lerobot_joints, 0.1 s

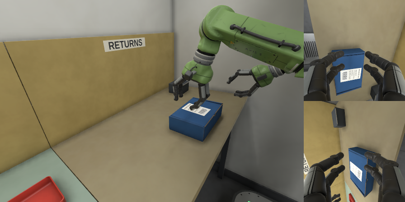R joints -56 -68 36 112 108 66 60, 332 -128 958, 82 1 -57, -57 0 -82, 49, tips 18 -33 147, 18 33 147, -18 33 147, -18 -33 147. L joints -5 -42 60 93 141 114 -32, 431 174 981, 32 1 -95, 95 0 32, 50, tips 19 33 147, 18 -33 147, -18 -33 146, -18 33 146. Torso joints 831. Base. Camera 212 627 1207, 59 -69 -41, -78 -63 -7
{"right_j1.pos": -55.9, "right_j2.pos": -67.6, "right_j3.pos": 35.9, "right_j4.pos": 111.6, "right_j5.pos": 107.6, "right_j6.pos": 65.6, "right_j7.pos": 59.9, "right_grip.pos": 39, "right_thumb_x.pos": 18.4, "right_thumb_y.pos": -32.7, "right_thumb_z.pos": 146.7, "right_index_x.pos": 18.4, "right_index_y.pos": 32.8, "right_index_z.pos": 146.7, "right_middle_x.pos": -18.4, "right_middle_y.pos": 32.9, "right_middle_z.pos": 146.5, "right_ring_x.pos": -18.4, "right_ring_y.pos": -32.9, "right_ring_z.pos": 146.7, "left_j1.pos": -5.2, "left_j2.pos": -41.8, "left_j3.pos": 60.1, "left_j4.pos": 92.9, "left_j5.pos": 140.7, "left_j6.pos": 113.7, "left_j7.pos": -32.5, "left_grip.pos": 40, "left_thumb_x.pos": 18.6, "left_thumb_y.pos": 32.9, "left_thumb_z.pos": 146.7, "left_index_x.pos": 18.4, "left_index_y.pos": -32.9, "left_index_z.pos": 146.6, "left_middle_x.pos": -18.4, "left_middle_y.pos": -32.8, "left_middle_z.pos": 146.2, "left_ring_x.pos": -18.4, "left_ring_y.pos": 32.9, "left_ring_z.pos": 146.3, "t1.pos": 830.9, "forward.pos": 0.0, "left.pos": 0.0, "turn_left.pos": 0.0}

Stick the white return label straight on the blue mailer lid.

{"done": true}
